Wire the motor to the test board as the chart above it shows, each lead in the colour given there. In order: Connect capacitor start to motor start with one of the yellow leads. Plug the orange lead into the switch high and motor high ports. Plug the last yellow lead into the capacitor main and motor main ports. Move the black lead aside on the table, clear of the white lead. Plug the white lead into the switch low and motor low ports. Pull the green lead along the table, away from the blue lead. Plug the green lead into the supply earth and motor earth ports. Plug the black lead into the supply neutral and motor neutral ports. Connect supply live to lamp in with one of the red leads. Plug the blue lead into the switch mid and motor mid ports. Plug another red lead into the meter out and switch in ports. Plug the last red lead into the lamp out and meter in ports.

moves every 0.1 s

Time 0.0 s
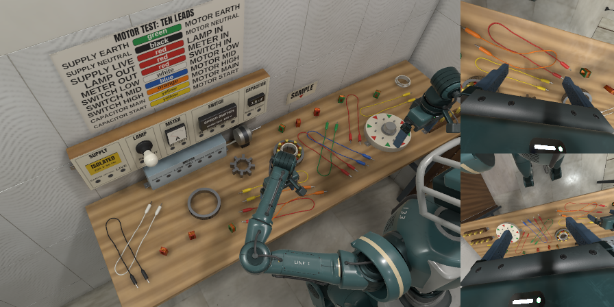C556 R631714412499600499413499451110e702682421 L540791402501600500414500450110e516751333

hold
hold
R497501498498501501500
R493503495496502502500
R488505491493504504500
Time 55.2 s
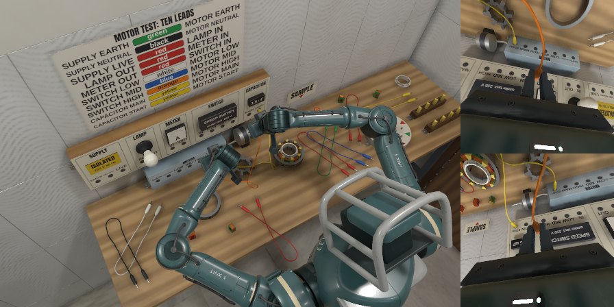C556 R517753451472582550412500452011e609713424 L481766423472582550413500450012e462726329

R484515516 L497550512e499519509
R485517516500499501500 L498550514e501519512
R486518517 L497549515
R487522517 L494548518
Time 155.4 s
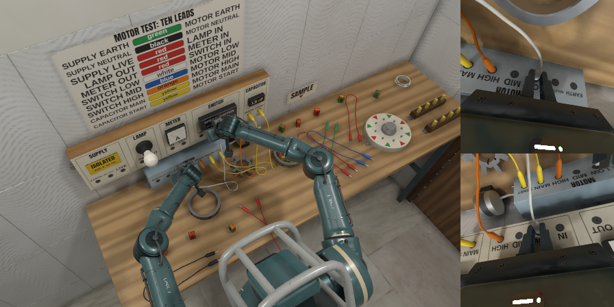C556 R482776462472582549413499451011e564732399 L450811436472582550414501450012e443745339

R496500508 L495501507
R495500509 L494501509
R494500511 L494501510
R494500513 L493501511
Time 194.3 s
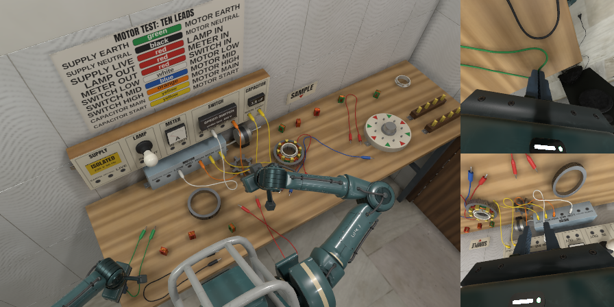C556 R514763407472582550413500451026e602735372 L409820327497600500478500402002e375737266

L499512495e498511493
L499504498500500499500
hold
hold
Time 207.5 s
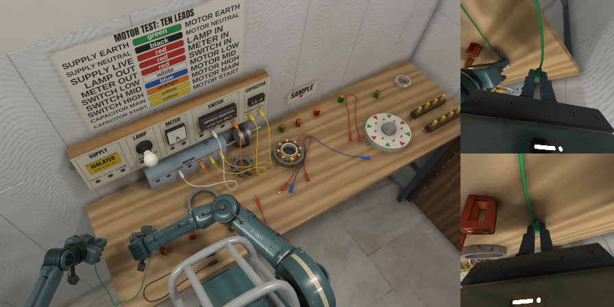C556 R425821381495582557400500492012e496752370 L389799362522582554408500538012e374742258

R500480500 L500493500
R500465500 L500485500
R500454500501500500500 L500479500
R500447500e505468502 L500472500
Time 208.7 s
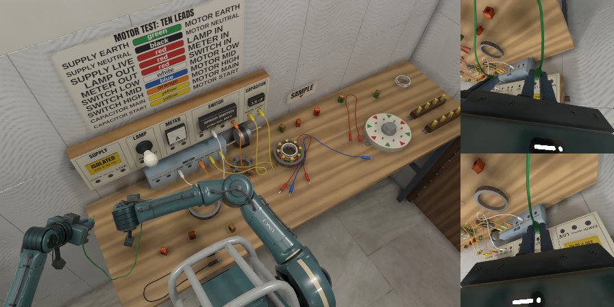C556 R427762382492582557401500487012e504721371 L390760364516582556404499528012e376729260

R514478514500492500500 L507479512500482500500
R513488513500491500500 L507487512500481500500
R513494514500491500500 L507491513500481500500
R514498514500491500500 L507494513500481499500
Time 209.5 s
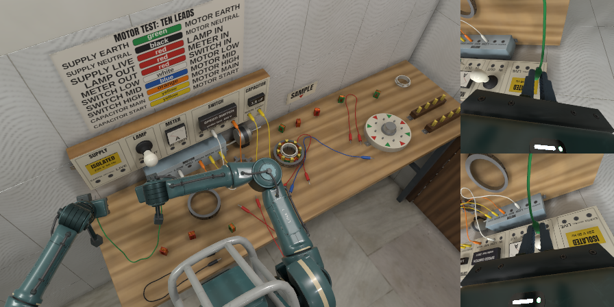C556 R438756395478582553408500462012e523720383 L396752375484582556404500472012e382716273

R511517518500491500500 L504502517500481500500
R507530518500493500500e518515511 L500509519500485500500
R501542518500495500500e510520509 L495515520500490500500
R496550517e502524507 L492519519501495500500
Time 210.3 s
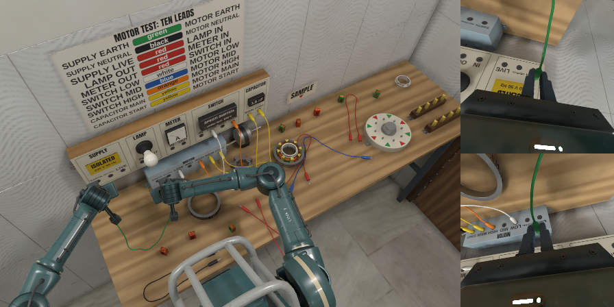C556 R437790410472582551412499452012e528739389 L392765391471581550413500450012e387718291

R485545525e486525497 L489530519500500500500
R487537522e486519496 L491526516
R490527517e488514496 L493520512
R494516510 L496512507e502508506
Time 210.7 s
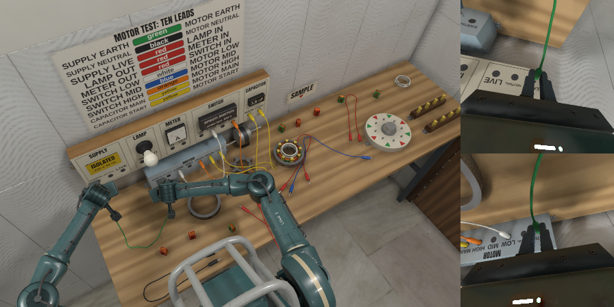C556 R432807419472581551412500452012e522749387 L388777398471582550414500450012e388724297

R497505504 Le501498502
L500499500
R501500500499500500500
hold
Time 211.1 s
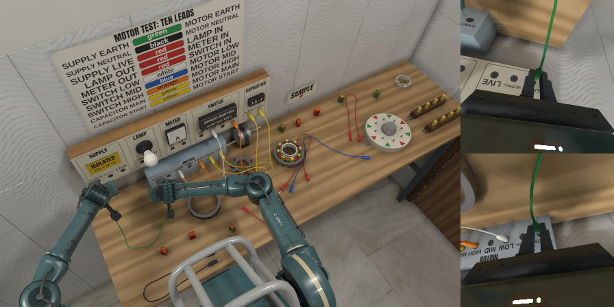C556 R432808420471582550413499452012e521749387 L387778399471581550413500450012e388724298

hold
R500500500
R499501501 L500500501
R498503502 L500500504499500499500
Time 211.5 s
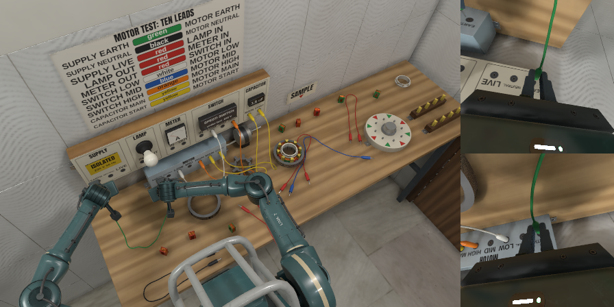C556 R431808421472582550412499452012e521749387 L387778399471582550414500450012e388724298

R498504503 L500500505
R498503503 L499499505
R498502503 L498499505500501499500
R497501504 L498499505
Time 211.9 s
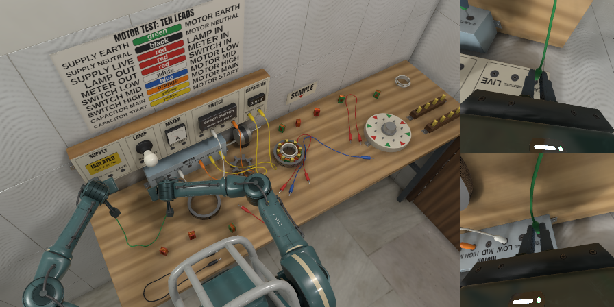C556 R431810422472582550412499452012e520750386 L387777401473582550413501450012e389724300

R497500505 L498500505500500500500
R498500505 L498500505
R498500504 L497500505
R497500505501500500500 L497500505
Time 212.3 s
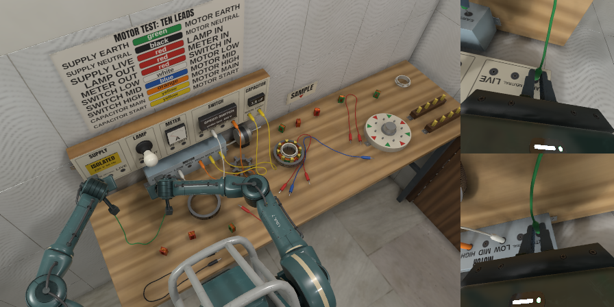C556 R430810424472582550412499452012e518751386 L386777403473582550413501450012e390725301

R497500506 L497500505
R497500507 L496501506
R496500507 L496501507
R496499506 L496501506
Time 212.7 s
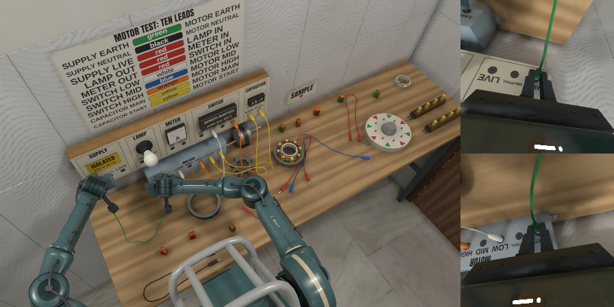C556 R429810425472582550412500452012e517751385 L385777405473583549413501450012e391726303

R496499507 L496501507
R495500509 L495501508
R495500510 L495501509
R494500511 L494501511
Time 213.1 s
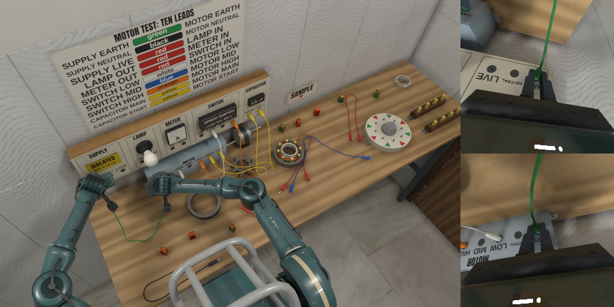C556 R428810427472582550412500452012e515752384 L384777406473583549413501450012e392727305

R494500510 L494501510
R499501502501500501500 L499501501501500500500
hold
hold
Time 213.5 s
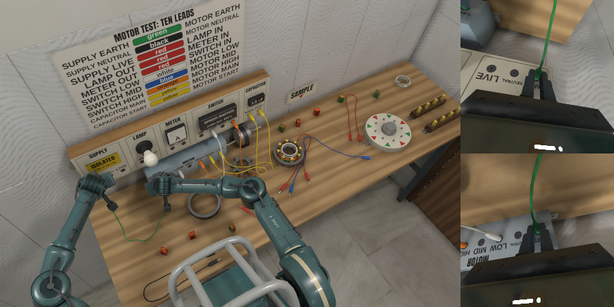C556 R428810427472582550412500452012e516752384 L384777406473583549413501450012e391726304

hold
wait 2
R499500501 L499501501501500500500
R500499501
R500499500 L500501500
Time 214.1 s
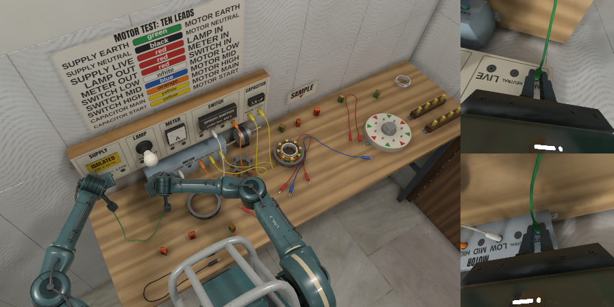C556 R428810427472582550412500452012e516752384 L384777406473582550413501450012e391727304

hold
hold
R500499500501500500514 L500501500500500500514
hold
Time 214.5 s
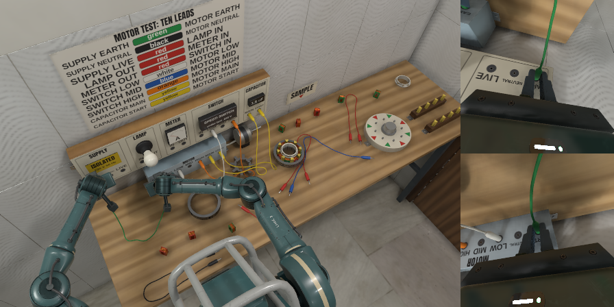C556 R428810427472582550412500452013e516752385 L384777406473582550413501450012e391727304

hold
hold
L500499500
hold
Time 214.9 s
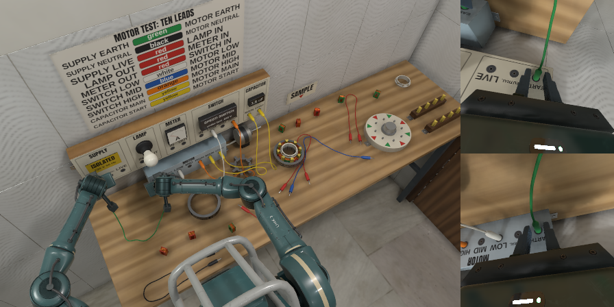C556 R428810427472581551412500452026e516751385 L384777406473582550413501450026e391727304

R500499500 L500498499
R503493496 L503491495
R506484490 L506482488
R510475483 L512471479
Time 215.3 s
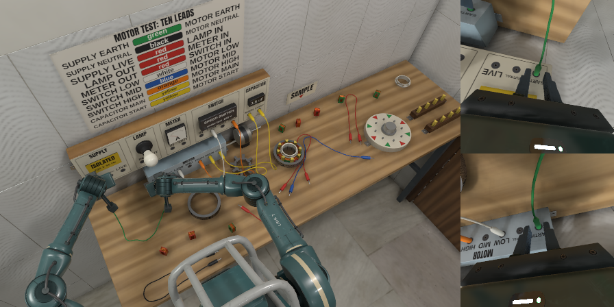C556 R430805424472581551412500452026e518749386 L386772402473582550413501450026e390725301

R513469477 L515467471
R516469473e519478507 L520472464e492479471
R517472470e518478505 L524481459499501500500e491482467
R520476467e517482504 L529489458499504501500e491488469
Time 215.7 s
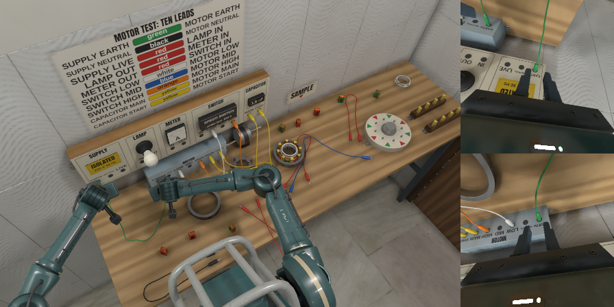C556 R437792412471581551413500451026e526741389 L395761387473582550413501451026e387716289

R522480467500501499500e517485503 L532494462499508501500e491494472
R527483470500505500500e516486503 L537497472499515500500e493498479
R532485473500509500500e517487502 L540498482499521500500e495501487
R537488478500512499500e517489502 L540500492499523500500e497502494
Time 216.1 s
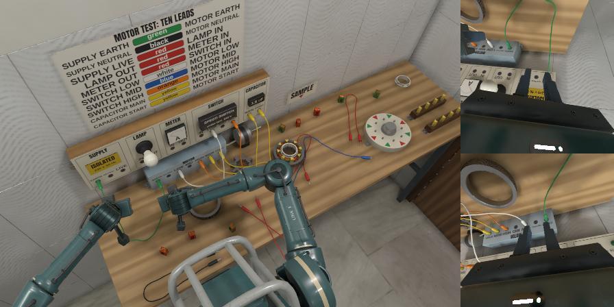C556 R449785399476581553409500459026e534735390 L411760376485582555404500474026e384715280

R541491482499514499500e518492502 L537500497500524500500
R541493486499516500500e516492501 L535501500500524500500
R540494489500516500500 L534502501500524500500
R539496491500516499500 L533504504499524500500
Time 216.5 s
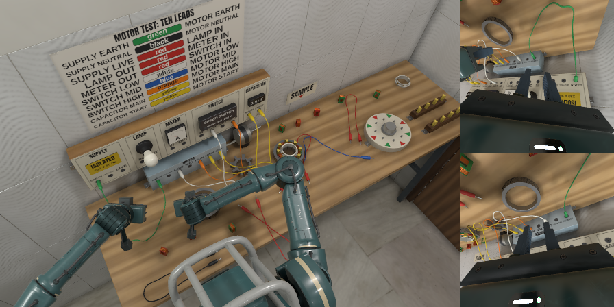C556 R466781394488581557402499480026e541731391 L426760376505582557400499509026e383717281

R538498494500517499500 L531505506499524500500
R535500497500517500500 L529507509500523499500
R533502500500517500500e515494500 L527509511500523499500
R532505504499516499500e515489498 L525511514500524500500
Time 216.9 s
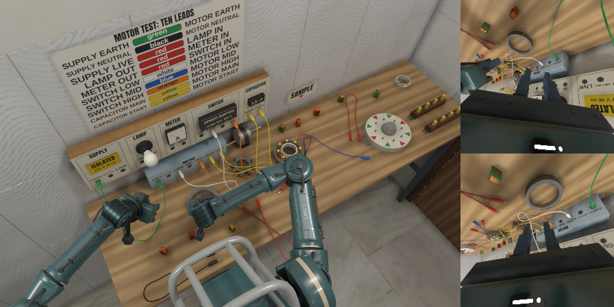C556 R481782393502581558400499504026e547730391 L439764380524582551410500543026e384721288

R530506507499516499500e514487497 L524513516500524500500
R527508510500516500500e512489497 L523514518500524500500
R526510511500516500500e513496499 L522515519501524500500
R526511512500516500500e512503500 L521515519501524500500
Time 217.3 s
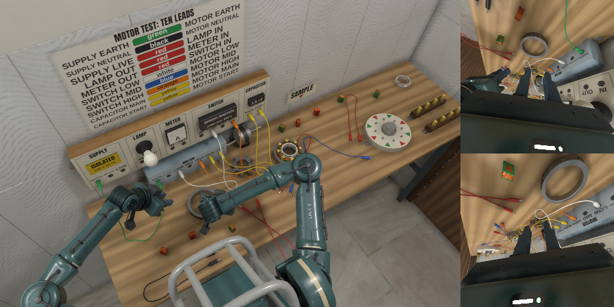C556 R493785397516582556404499528026e553726390 L448770388541582540430500572026e388728300

R525510512500516500500e513506501 L520514518500523500500
R520508509500513500500e509503500 L516512515500519500500
R514506506500509500500e506499499 L512509511501513500500
R507503503500504500500e502499499 L506505505501507500500
